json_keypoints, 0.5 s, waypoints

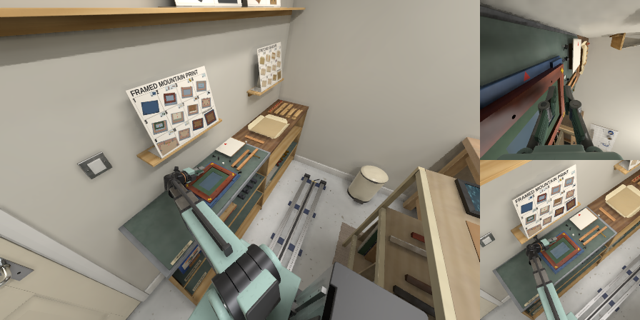R 625 -395 72, 0 -93 -37, 0 -37 93, 13. Base. Head -56 42. Camera 1 101 840, 41 -62 -67, -83 -55 0
{"arm": {"points": [625.3, -283.8, 116.7, 625.1, -389.0, 56.6, 625.0, -401.3, 87.3]}, "base": [0.0, 0.0, 0.000], "head": [-0.985, 0.734]}

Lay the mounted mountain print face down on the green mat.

{"arm": {"points": [611.8, -496.4, 116.4, 612.1, -603.4, 59.8, 612.1, -614.8, 90.8]}}
